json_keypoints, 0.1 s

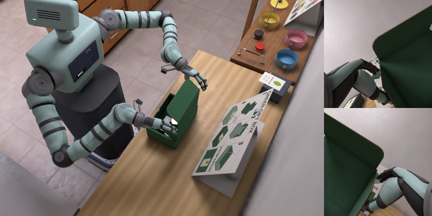R 606 -83 194, 56 29 -78, 82 -3 57, 70, tips 16 -2 104, 18 81 105, 3 80 105. L 609 165 194, 55 -31 -77, -82 -1 -58, 70, tips 15 2 105, 17 -81 106, 3 -80 106. Base. Camera 877 -507 1130, -31 45 -84, 85 52 -4
{"right": {"points": [538.8, -118.0, 287.7, 568.8, -81.4, 168.6, 642.4, -84.0, 220.3], "thumb": [16.2, -2.0, 104.4], "index": [17.7, 80.7, 105.1], "middle": [3.4, 80.3, 105.4]}, "left": {"points": [542.8, 201.8, 287.0, 572.4, 164.3, 168.1, 645.7, 165.3, 219.9], "thumb": [14.5, 1.9, 104.9], "index": [17.3, -80.5, 105.8], "middle": [3.5, -80.4, 105.6]}, "base": [0.0, 0.0, 0.000]}

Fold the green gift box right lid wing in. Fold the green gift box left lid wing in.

{"right": {"points": [551.6, -122.4, 288.7, 571.7, -73.8, 173.2, 642.1, -70.6, 216.4], "thumb": [13.2, 5.0, 105.4], "index": [17.7, 75.7, 106.1], "middle": [3.4, 78.3, 105.4]}, "left": {"points": [555.8, 205.7, 288.4, 574.4, 157.0, 172.4, 645.9, 152.6, 216.1], "thumb": [12.5, -1.1, 104.9], "index": [17.3, -77.5, 105.8], "middle": [3.5, -77.4, 105.6]}}
